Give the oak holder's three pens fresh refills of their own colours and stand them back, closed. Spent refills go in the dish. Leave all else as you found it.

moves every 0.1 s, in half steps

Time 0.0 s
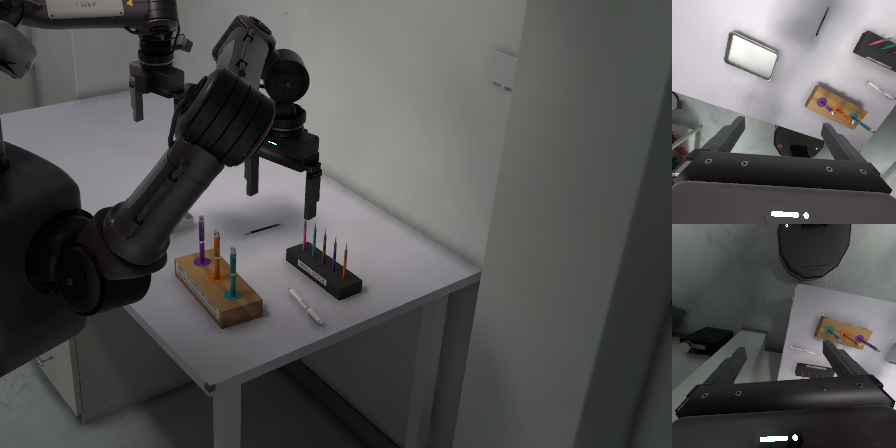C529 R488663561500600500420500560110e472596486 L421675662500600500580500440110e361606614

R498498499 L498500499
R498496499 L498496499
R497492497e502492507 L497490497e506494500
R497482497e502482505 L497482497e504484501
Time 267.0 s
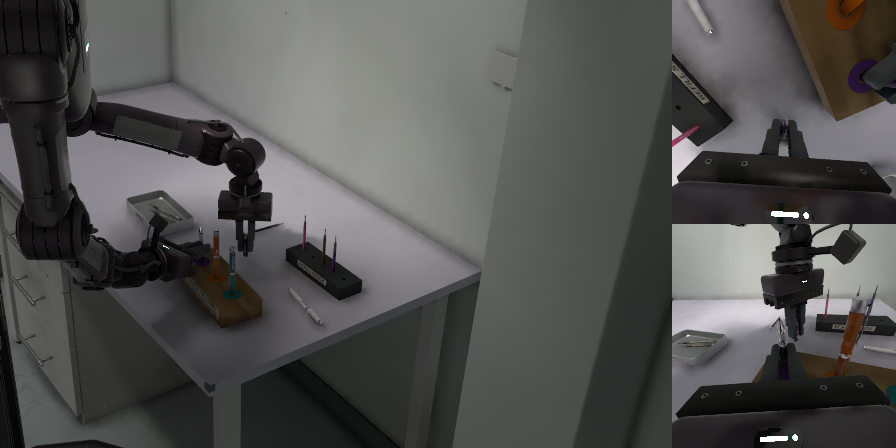C529 R447730638557521579581499442009e404661530 L467742654501600500400501503011e381660648

L496522499
L498512499500500500514
hold
hold
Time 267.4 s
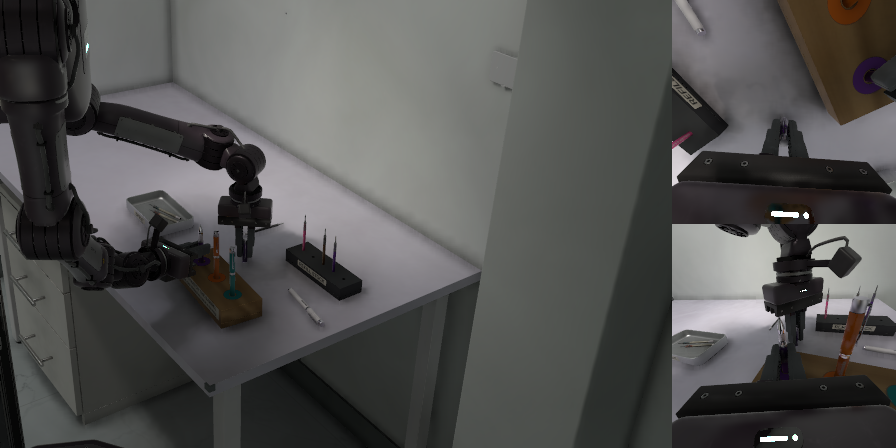C529 R447730638557521579581499442009e404661530 L466744654500600500400500504017e382660649

hold
hold
hold
hold
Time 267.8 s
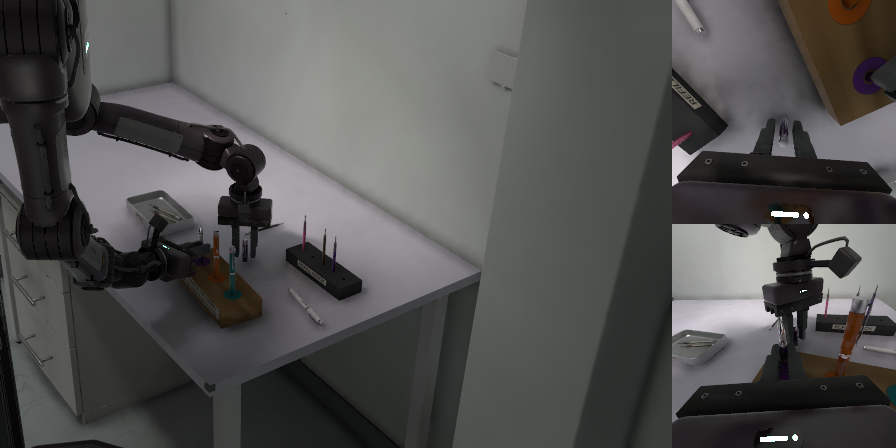C529 R447730638557521579581499442009e404661530 L466744654500600500400500503025e382660649

L498490499
L498478499
L499462497501500498500
L499450497501500496500
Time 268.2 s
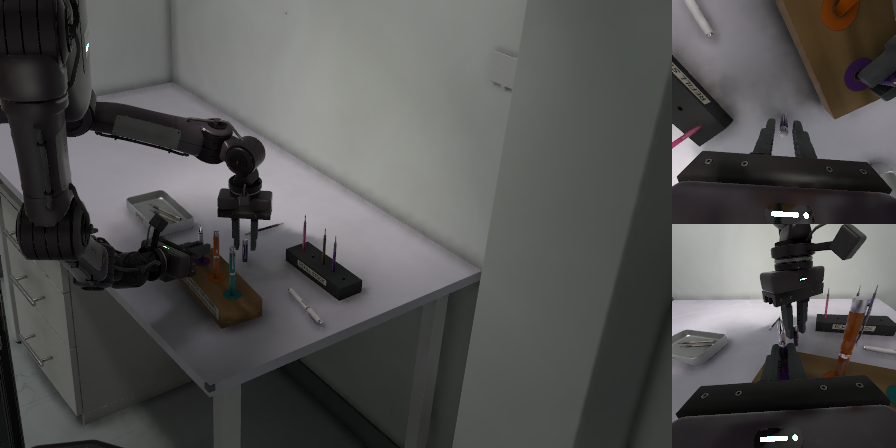C529 R447730638557521579581499442009e404661530 L466738654501600500400501503025e381660647

L494444498502500488500
L489442502505500476500e436498495
L478442502507502464500
L470440501510506457500
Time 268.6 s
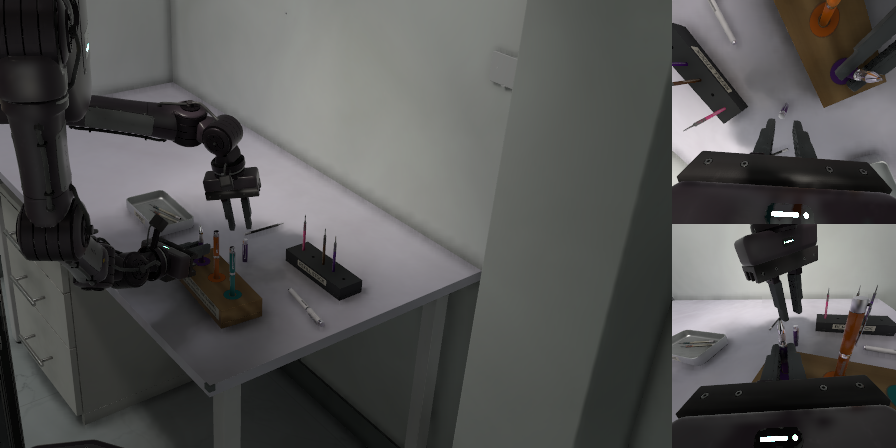C529 R447730638557521580581499442009e404661530 L463726654522598505402521505025e367659647

L456434496514512456500
L445428492518518464500e393422609
L435426484522526481500e428414612
L432426477529530498500e471418617
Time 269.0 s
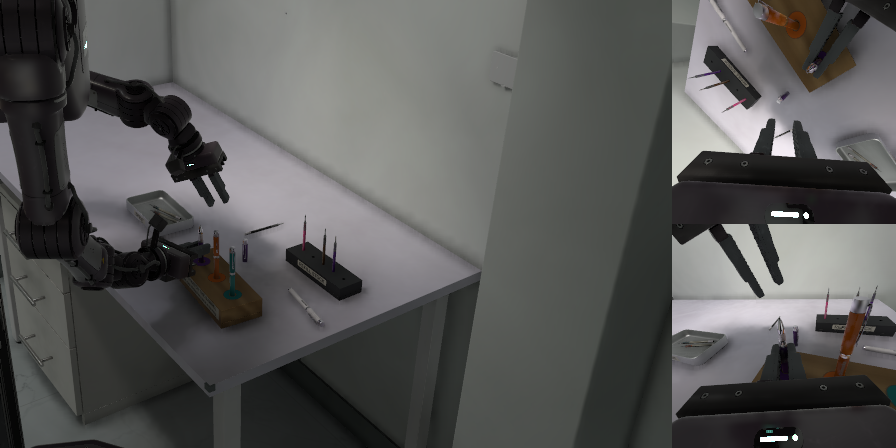C529 R447730638557521579581499442009e404661531 L451710653542590513411539525025e344644669

L437438470532534518500
L444452466532542533500
L465472463529554541500
L483490459522566543500
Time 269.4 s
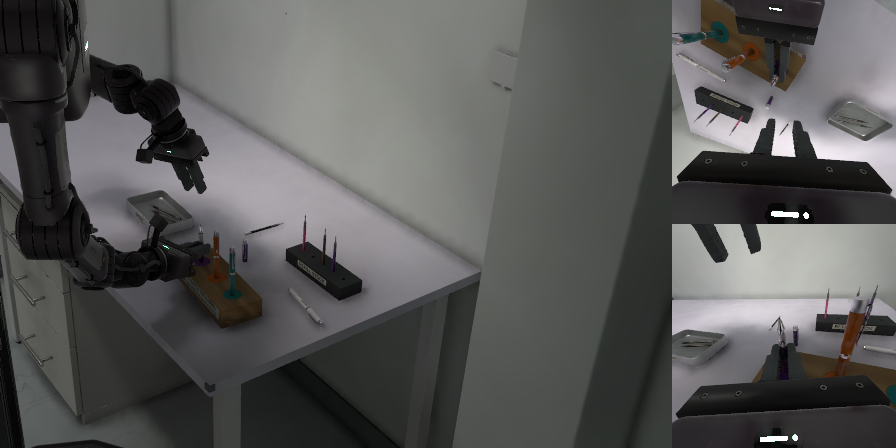C529 R447730638557521579581499442009e404661530 L442701645526594521421509561025e350639682

L500508460511578540500
L510524463499584536500
L512538468492582531500
L512548473488578527500
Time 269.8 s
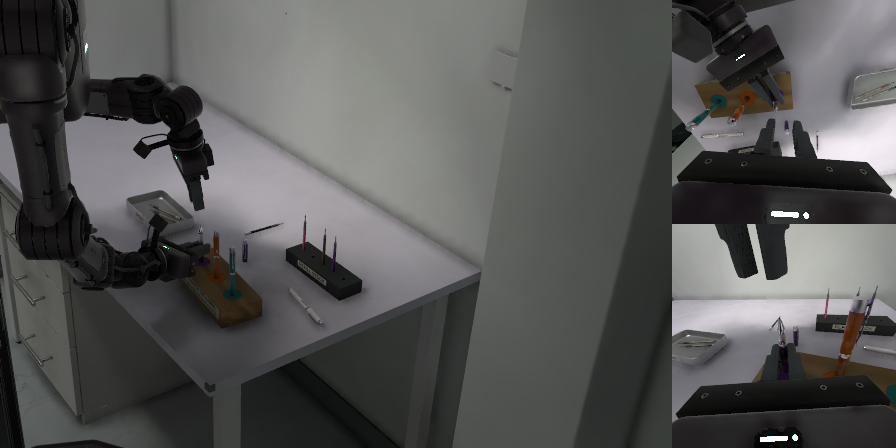C529 R447730638557521580581499442009e404661530 L444707638510599508471495595025e349653650

L510554478487562523500
L506554485489544517500
L502550494495524509500
L498546499499510504500
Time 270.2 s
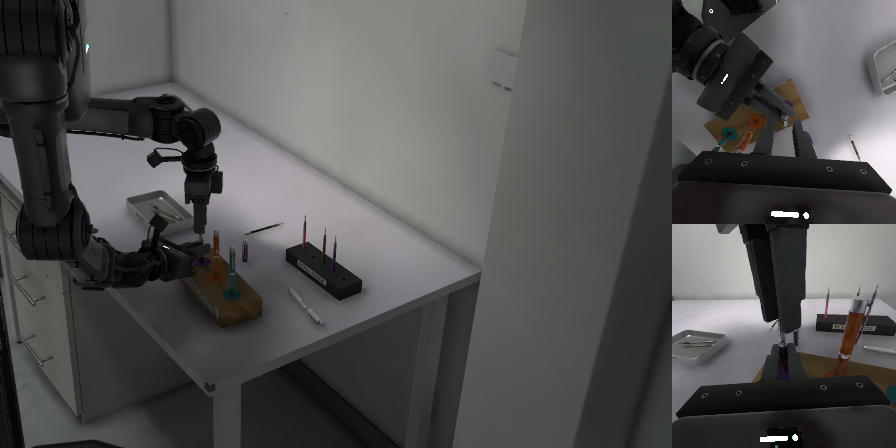C529 R447730638557521580581500442009e404661530 L445719636500600500499500600025e357657636

L497534501500502500500
L498520499
L499508497
L499502497
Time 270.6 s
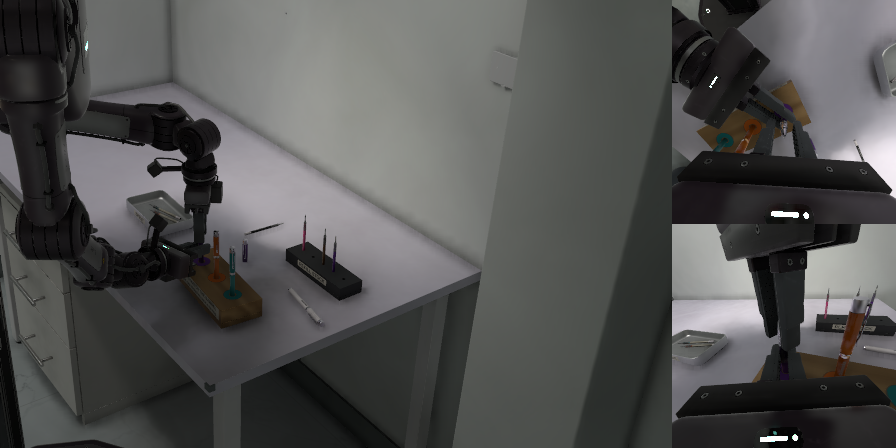C529 R447730638557521580581499442009e404661530 L445724636500600500499500600025e358658640

hold
hold
L498498499
L498498499500500500475
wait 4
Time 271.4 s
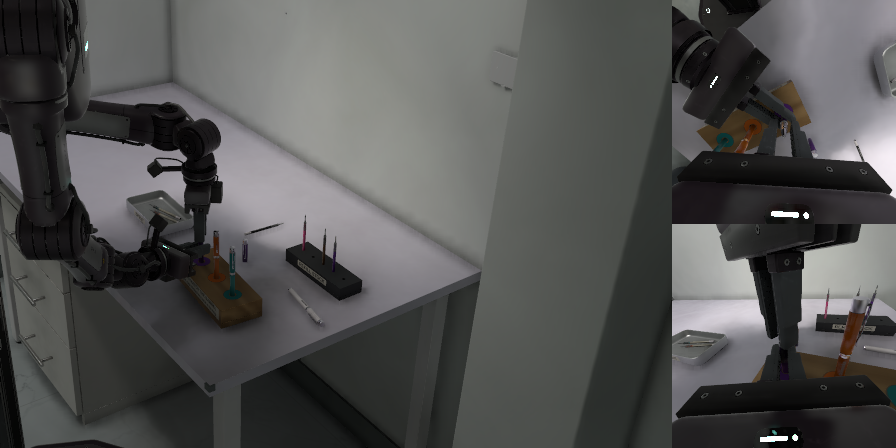C529 R447730638557521580581499442009e404661530 L445724636500600500499500600011e358658639

hold
hold
hold
L498498499500492500500
L498498499500450500500
